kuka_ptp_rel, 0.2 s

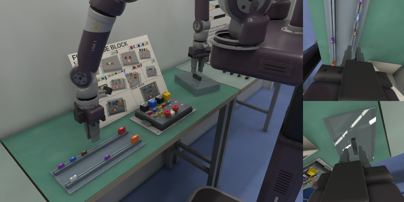R joints 16 56 20 111 -2 -7 15, 345 -269 91, 0 0 -100, -49 -87 0, 32. L joints 31 49 55 53 2 23 48, 409 395 67, 0 -1 -100, 99 -17 1, 16. Torso joints 872. Base. Camera -96 810 554, 48 -72 -49, -83 -56 1

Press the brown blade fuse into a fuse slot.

R: PTP_REL {A1 0.05, A2 0.03, A3 -0.01, A4 -0.03, A5 -0.08, A6 0.01, A7 0.03}
L: PTP_REL {A1 3.22, A2 4.65, A3 -3.63, A4 -3.91, A5 -0.08, A6 2.90, A7 -3.12}
